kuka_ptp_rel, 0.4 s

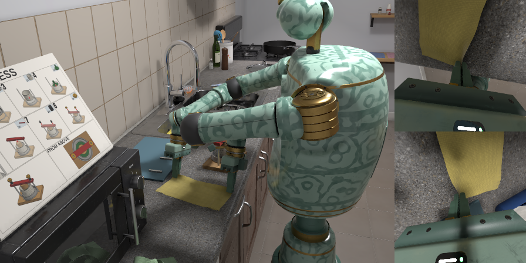R joints 68 28 -86 86 94 -78 -82, 492 -85 19, 8 26 -96, 31 91 27, 2. L joints 82 -5 -115 104 107 -105 129, 276 -11 19, 9 26 -96, -29 -92 -28, 2. Torso joints 430. Base. Camera 128 1126 726, 20 -90 -39, -98 -21 -4

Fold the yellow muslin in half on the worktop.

R: PTP_REL {A1 -0.14, A2 0.72, A3 0.13, A4 0.63, A5 0.08, A6 0.16, A7 -0.21}
R: GRIP(17.0)
L: PTP_REL {A1 -0.14, A2 -0.45, A3 0.01, A4 -0.42, A5 0.02, A6 0.04, A7 -0.02}
L: GRIP(17.0)
